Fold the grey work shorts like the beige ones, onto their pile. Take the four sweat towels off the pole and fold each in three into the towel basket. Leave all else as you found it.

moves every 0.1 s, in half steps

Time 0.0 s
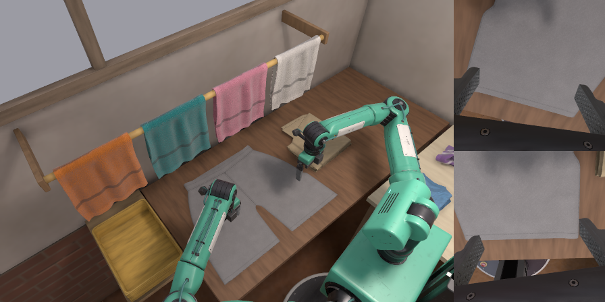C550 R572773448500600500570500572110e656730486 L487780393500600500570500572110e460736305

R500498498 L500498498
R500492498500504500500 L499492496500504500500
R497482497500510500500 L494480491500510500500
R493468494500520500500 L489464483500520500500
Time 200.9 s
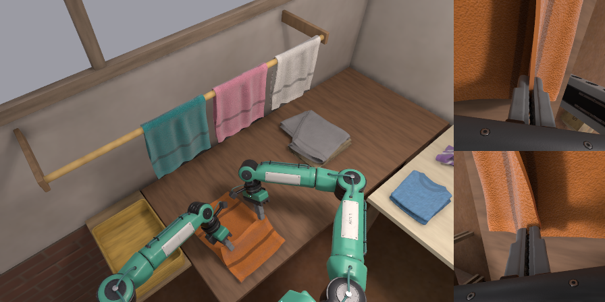C550 R524802409523584451441553562002e600747410 L492801379548584475559447439003e413740317

R498498498498500500500 L498500498
R496500499 L496500501
R495502503498500498500 L493504505498502498500
R493506505498502498500 L491506506497502497500
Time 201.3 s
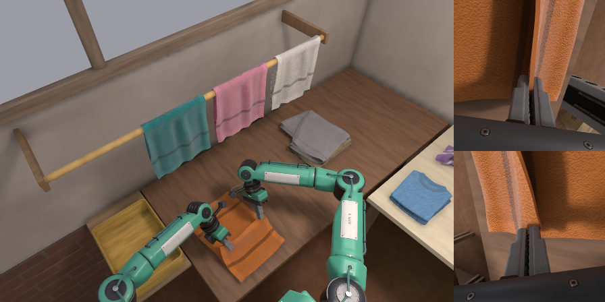C550 R523802410524583450442554561002e599747410 L491802379549583474558446439003e413741317

R491508506497502497500 L491510506497502497500
R492508507497502497500 L491510506497502497500
R493508505498502498500 L490510508497502497500
R493510503498502498500 L490510508498502498500
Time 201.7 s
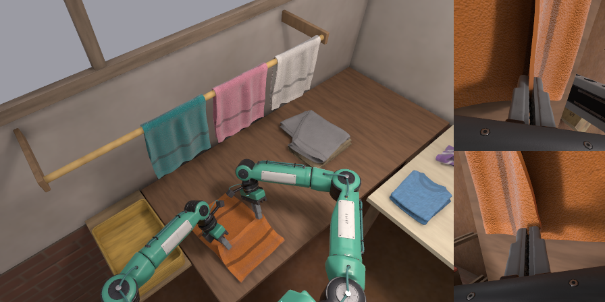C550 R522804412524581447444556561002e596748411 L489804381550581471556444439003e414745319

R493512503498502498500 L491512506498502498500
R493512503498502498500 L491512506498502498500
R493512503498502498500 L493512505498504498500
R495512503 L493514505
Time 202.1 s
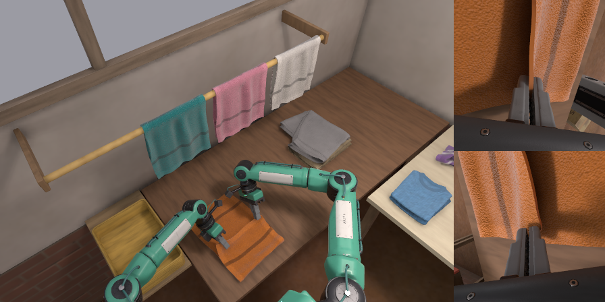C550 R520807413525580446445558561002e594750411 L487807383551580469554442439003e415748320

R495512503500502500500 L495512505500502500500e512506509
R496510501 L495510503
R498504500500502500500 L496504501
L497502497
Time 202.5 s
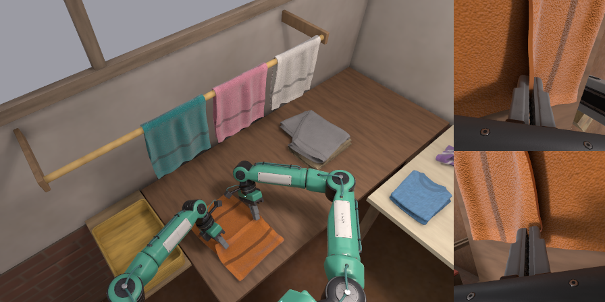C550 R519810413524580445446558561002e593750412 L486810384551580468553442439003e416749320

R500498498 L498498498
hold
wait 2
R500498498502500500522 L500498498500502500521
hold
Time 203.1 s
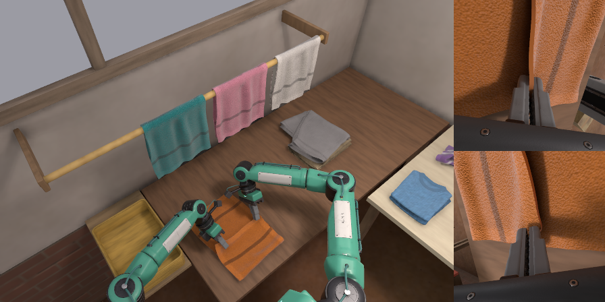C550 R519810414524580446446558562010e593750411 L486810385550580468553442438005e417749320

L501498496502500500500
R498496500 L498496498502500500500
R495490505 L491490502
R492484510 L488486508
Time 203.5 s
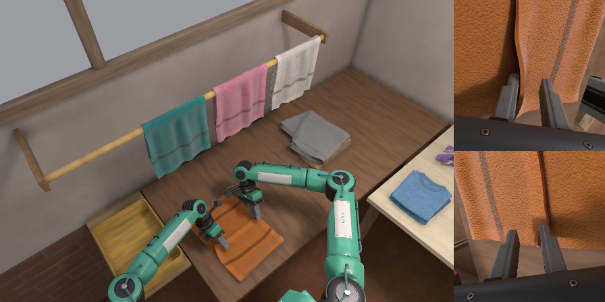C550 R519809414524581446446557562024e592750412 L485809385550581469553443438024e416748320

R491482514 L484482509
R488480516 L484482509
R489480514 L483482511
R491480514 L483480511
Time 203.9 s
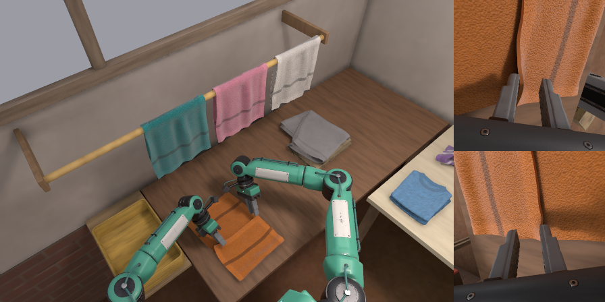C550 R517806418524581446446557562024e589749412 L482806387550581469553443438024e417747321

R490482516 L484480509
R491482514 L486482509
R492488507 L491490504
hold
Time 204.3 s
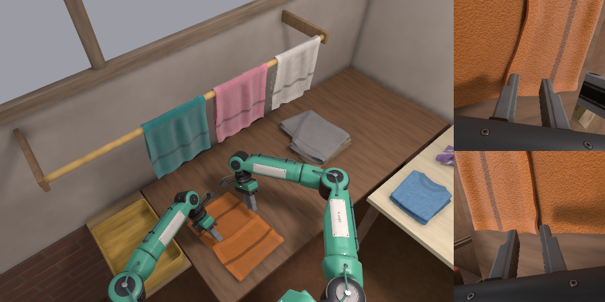C550 R515803421524581446446557562024e587748413 L479803390550581469553443438024e417746321

R500498498 L500498498
hold
hold
hold
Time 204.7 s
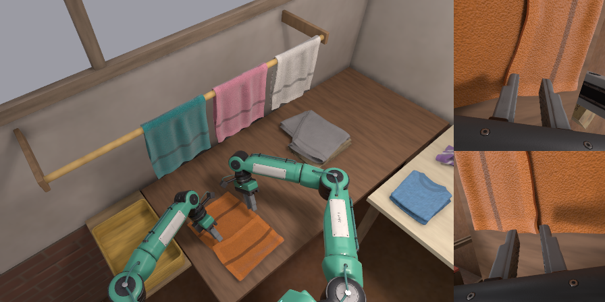C550 R515803421524581446446557562024e587748413 L479803390550581469553443438024e418746321

R496490499505500503503 L496492499503500505503
R489484502511498506509 L493484505508500510509e504474501
R482474506518498510500e500480500 L488474508513500515500e502458498
R478468510522498513506e500476500 L483470511517500518506
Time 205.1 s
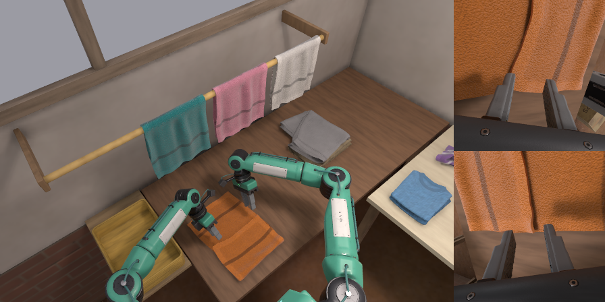C550 R512799423520587454443548566039e588746412 L477799391543586474558451434039e417741321

R477464511523498515500e504478499 L481466514518500520500
R477468513523496515506 L480468516520500523506
R476466515523496515500 L482466517520500523500
R476464515523498515500 L480466516518500520500
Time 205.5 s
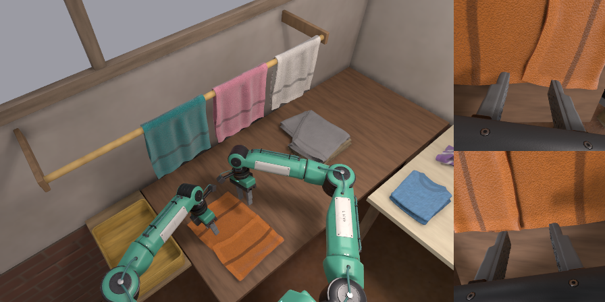C550 R507793426511595470436530571045e590742412 L473793395529595487564471429045e418731319

R476466517525498516500 L478466516518500522500
R475466519525498516500 L478466516518500522500
R473466519523496515500 L478466518518498522500
R475466519524496513500 L476468517516498522500e515460497
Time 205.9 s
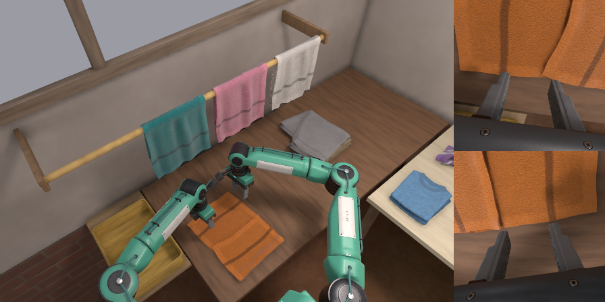C550 R502786431500599487433510573045e591739411 L468786400513599499568490427045e419722318

R480472516520498510500 L481474514513500517500e515466497
R485478511514500509500 L486480509510500512500
L493488503507500508500
R496494499 L498494500
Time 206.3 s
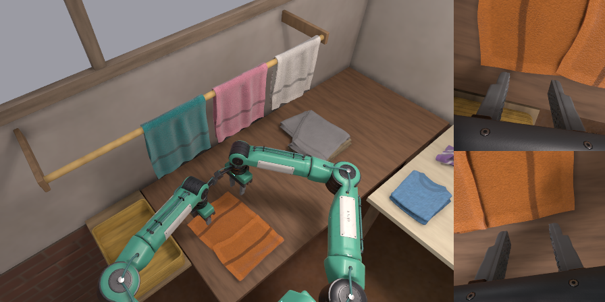C550 R500783433495600495432500573045e592737411 L466782402505600505568500427045e421716317

R498498498
hold
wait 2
R499508496 L498510498500498500500
R497522495 L495522497498498500500
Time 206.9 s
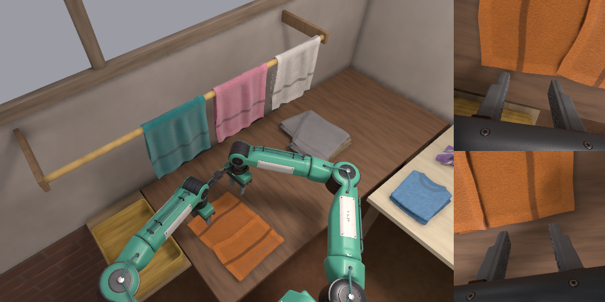C550 R499783433495600495432500573045e592737411 L466783402505600505568500427045e421716317

R495538497500502498500e489510504 L492538498498498500500
R492544498500502498497e487508503 L490544500498498500497
R489546502500502498500 L487548501498498500500
R489544504498502498500 L485544505498496500500
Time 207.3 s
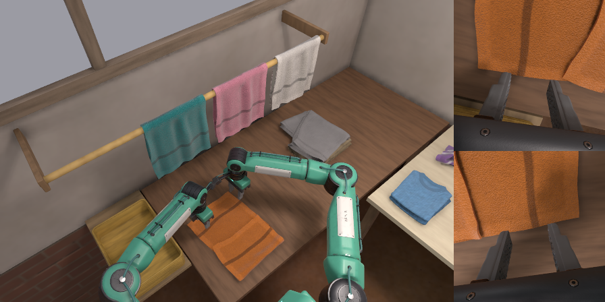C550 R498793433496600495433501574042e590740412 L464793402505600503569499428042e420722318

R486540507 L484540509498496498500
R486538507500502498500 L483538511
R486534509500502498500 L483534513498498500500e511526515
R485530511500502498497 L483530515498496500497
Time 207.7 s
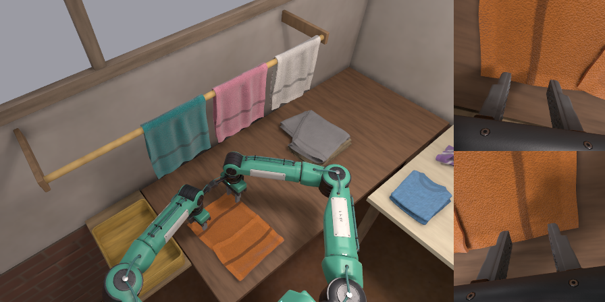C550 R495801435498600494434503575042e586743413 L460801405506600502571497430042e420728320

R482524519498502498497 L479526520497496497500
R479522524497500497497 L476522526497498497500
R473518533495500495500 L473520533497500495500
R472518535495500495500 L472518535497500495500
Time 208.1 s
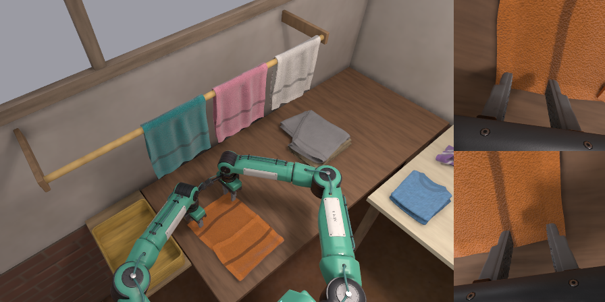C550 R490807441501600492435507575039e578746414 L455807411509600499572493431039e424735324

R478520528497500495500 L480522526497500495500
R486524516498500498500 L488524516497500497500
R494524507 L495524505
R500522500500500500500 L498520500
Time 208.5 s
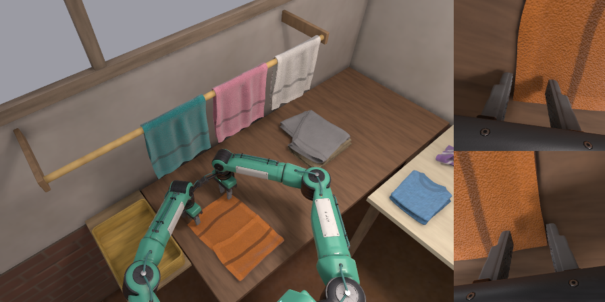C550 R487812445503599489435510575039e571748414 L452812415511599496572489431039e428741327

R500512498 L498512498
hold
hold
hold
R500498498 L501498496
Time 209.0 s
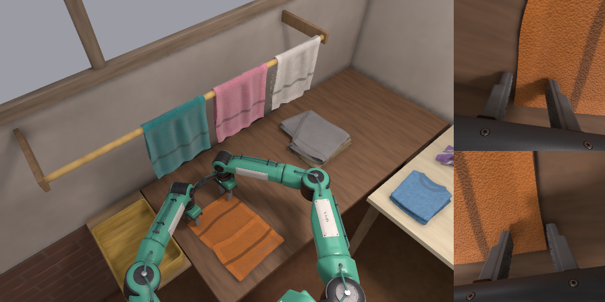C550 R487814445503599489435510575039e571749414 L452814415511599496572490431039e428743327

R501502496 L501502496
R501504496 L501504496
R501504496 L501504496
R498504498 L501504496
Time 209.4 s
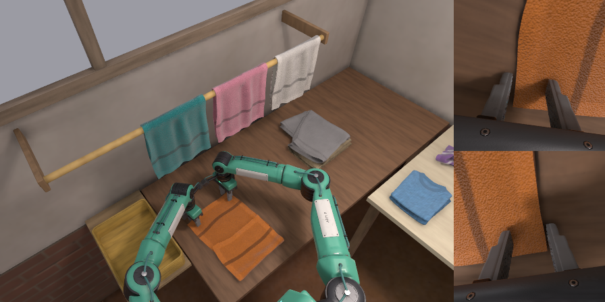C550 R487815445503599489435510575039e571750414 L452815415511599496572490431039e428743327

R499506496 L500504498
R501506496 L500504498
R501506496 L500504498
R500506498
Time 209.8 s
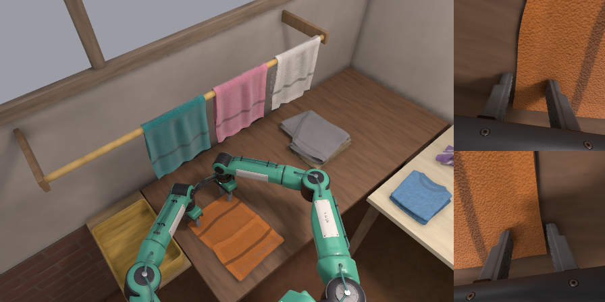C550 R487816445503599489435510575039e571750414 L452816415511599496572490431039e428744327

R500508498
hold
L500506498
R501506496498500498493 L503504497500500498493
R503506495 L503504495
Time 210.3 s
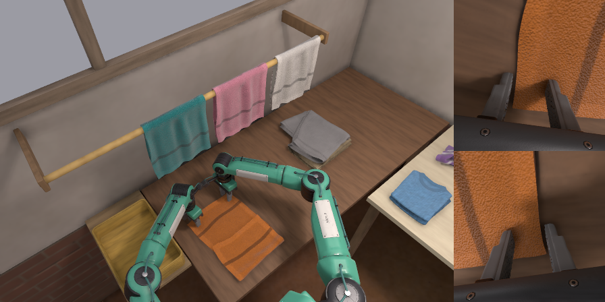C550 R487816445503599490435510575032e571751414 L452816415511599497572490431032e428744327

R506504493498500500494 L506504493498500498494
R506504489 L508502491
R506504489498500500493 L508502490498502500493
R506504489 L509502488
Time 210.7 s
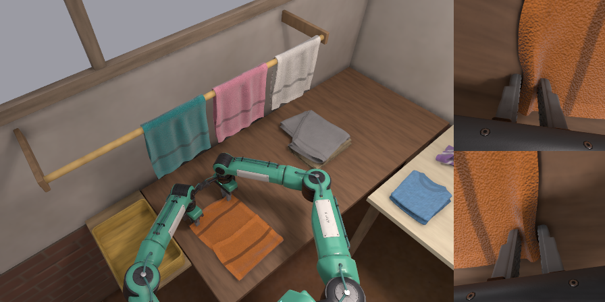C550 R488816444503599489435510575019e572751414 L453816414511599496572490431020e428743327

R506502491500500500495 L506502491500500500495
R506504491 L506502493
R504504493500500500495 L506502493500500498495
R504504493 L506502491
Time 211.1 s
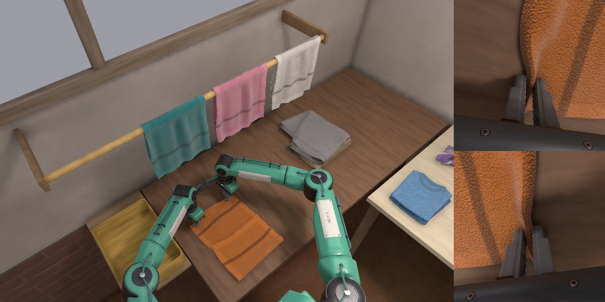C550 R489816443503599489435510575008e573751414 L454816413511599496571490431009e427743326

R504504493500500500495 L504502493500500500495
R506504491 L504502491
R506504493 L504504493
hold
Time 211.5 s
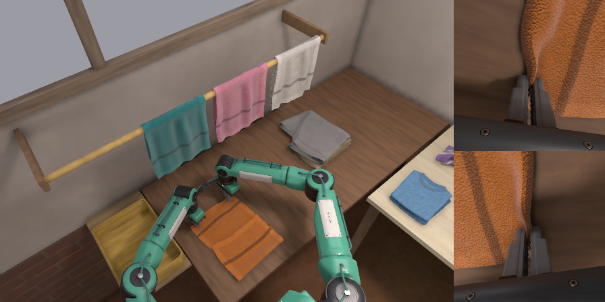C550 R490816442502599490435509575004e575751414 L455816412511599497572490431004e426743326

hold
hold
R501506496
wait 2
R501500496502500502500 L503498497503502503500
R501492496505500505500 L503492495507504506500
